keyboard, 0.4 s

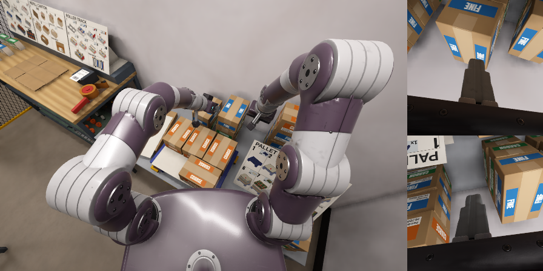R 227 590 441, 4 96 27, -89 -8 44, 0. L 60 600 522, 56 72 41, -75 23 62, 0. Base. Head 0 58. Camera 944, 0 85 53, 100 0 0

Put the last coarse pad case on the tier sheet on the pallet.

R> d94 r32 s6 q1 L> d83 r32 s2 k1 e1 l2
